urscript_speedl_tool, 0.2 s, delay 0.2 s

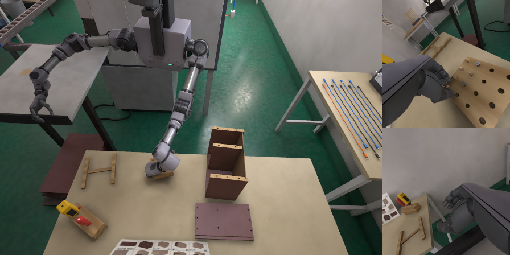R -807 868 726, 67 50 -56, -64 0 -77, 42, tips 15 18 125, 23 76 126, 5 76 125, -13 76 122, -34 76 109. L -174 1034 466, 0 100 1, 99 0 -15, 18, tips 15 -30 125, 22 -63 125, 5 -63 125, -11 -40 66, -27 -38 59. Base. Camera 1855, 3 79 61, 100 -3 0

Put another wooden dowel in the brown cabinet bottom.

speedl(in_tool([0.000, 0.000, 0.000, 0.00, 0.00, 0.00]), a=5) # right
rq_move(142) # right
set_thumb([0.000, 0.000, 0.000]) # right
set_index([0.000, 0.000, 0.000]) # right
set_middle([0.000, 0.000, 0.000]) # right
set_ring([0.000, 0.000, 0.000]) # right
set_little([0.000, 0.000, 0.000]) # right
speedl(in_tool([0.000, 0.000, 0.000, 0.00, 0.00, 0.00]), a=5) # left
rq_move(238) # left
set_thumb([0.000, 0.000, 0.000]) # left
set_index([-0.001, 0.008, 0.001]) # left
set_middle([0.000, 0.007, 0.000]) # left
set_ring([0.000, 0.000, 0.000]) # left
set_little([0.000, 0.000, 0.000]) # left
set_base([0.000, 0.000, 0.00])
